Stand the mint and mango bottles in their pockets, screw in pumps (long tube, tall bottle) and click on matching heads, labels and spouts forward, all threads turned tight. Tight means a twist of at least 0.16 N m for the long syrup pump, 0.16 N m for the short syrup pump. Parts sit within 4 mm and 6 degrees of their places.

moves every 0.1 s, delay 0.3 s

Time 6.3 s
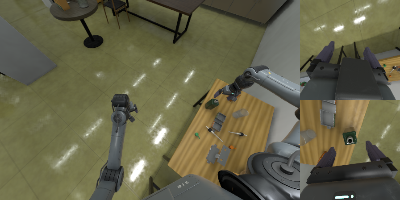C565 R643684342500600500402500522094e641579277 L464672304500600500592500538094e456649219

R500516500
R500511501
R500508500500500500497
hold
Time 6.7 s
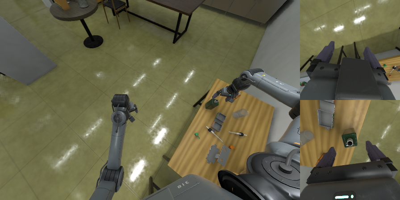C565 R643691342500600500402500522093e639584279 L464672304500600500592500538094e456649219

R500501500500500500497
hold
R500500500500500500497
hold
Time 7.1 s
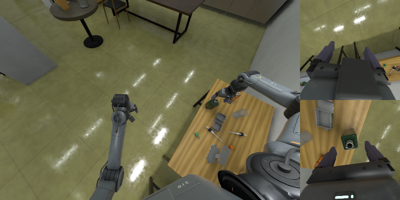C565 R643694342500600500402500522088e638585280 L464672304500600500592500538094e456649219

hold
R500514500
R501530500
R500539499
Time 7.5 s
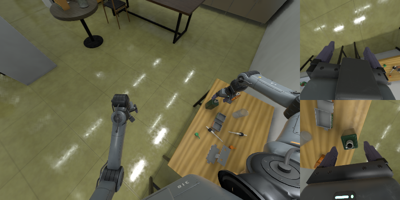C565 R643694342500600500402500522082e638585280 L464672304500600500592500538094e456649219

R500539500501501500476
R500532501
R501523500
R501511500
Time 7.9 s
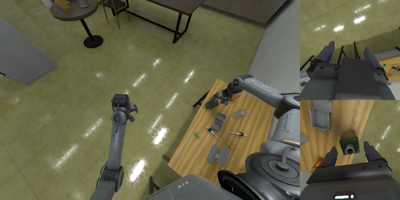C565 R643707342500600500402500522082e633594284 L464672304500600500592500538094e456649219

R500503500
hold
hold
hold
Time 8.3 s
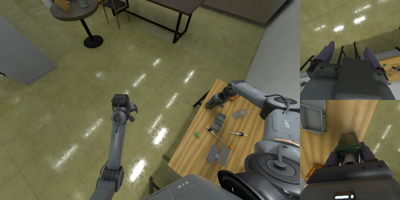C565 R643715342500600500403500523061e630599285 L464672304500600500592500538094e456649219

hold
R501489498500499500497
R502476497500497500500
R507472494500491500500
R511475490500485500500
R511484485500482500500
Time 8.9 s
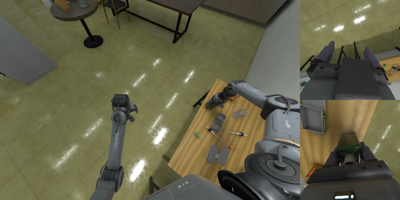C565 R643714341500600500402500522061e631597284 L464672304500600500592500538094e456649219

R511491484500482500500
R511495485500482500500
R511495486500482500500
R511494486500482501500
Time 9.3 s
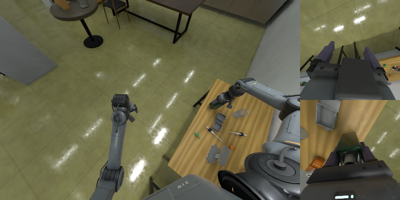C565 R647704336500600500400500499061e639587278 L464672304500600500592500538094e456649219

R512494485500483501500
R512494485500483500500
R511495485500482500500
R511495485500482500500
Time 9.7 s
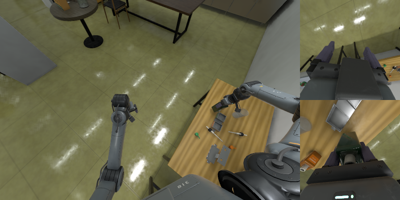C565 R652702330499600500404499472061e642582274 L464672304500600500592500538094e456649220

R511494485500482500500
R511494486500482500500
R512495485500483500500
R511495486500484500500
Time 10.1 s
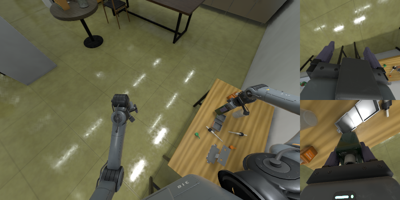C565 R657701323499600500415499447061e645577271 L464672304500600500592500538094e456649220

R510497487500485500500
R508504491500488500500
R505511495500493500500
R501512498500497500500
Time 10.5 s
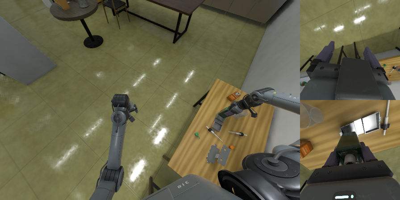C565 R661699316499600500432499427061e646573268 L464672304500600500592500538094e456649220

R501508499
R501503500
hold
hold
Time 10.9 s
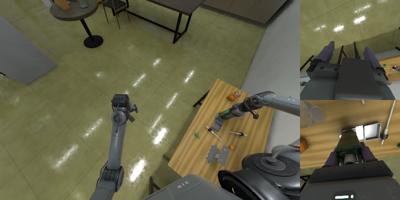C565 R663704314499600500440499420061e645576269 L464672304500600500592500538094e456649220

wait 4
R501498501
hold
hold
hold
R500500501500499499500
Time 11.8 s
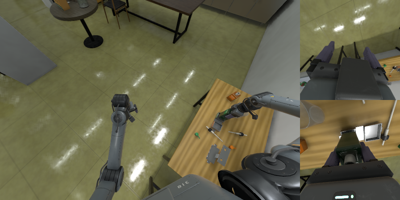C565 R663705314499600500439499420061e645576270 L464672304500600500592500538094e456649220

R500504501
R500512500500499499500
R501518500
R501517500
R500512500
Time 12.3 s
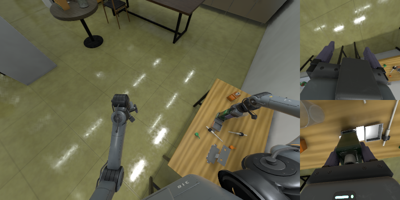C565 R663708314500600500440500420061e645579270 L464672304500600500592500538094e456649220

R501505501
R501500501
hold
hold
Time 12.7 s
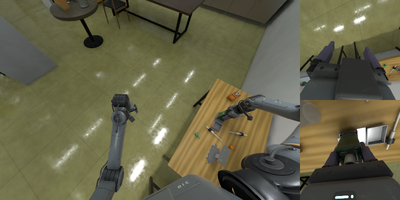C565 R663714314500600500441500420061e643584272 L464672304500600500592500538094e456649220

R500501500500500500533
hold
hold
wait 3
R500500500
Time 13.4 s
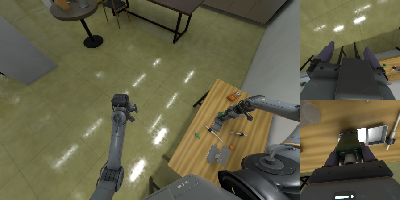C565 R663714314500600500441500420075e643584272 L464672304500600500592500538094e456649219

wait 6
R499501500
hold
hold
hold
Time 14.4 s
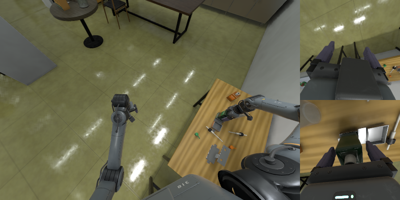C565 R663714314500600500441500420094e643584272 L464672304500600500592500538094e456649219

R501486500
R500472500
R502460501
R501454500
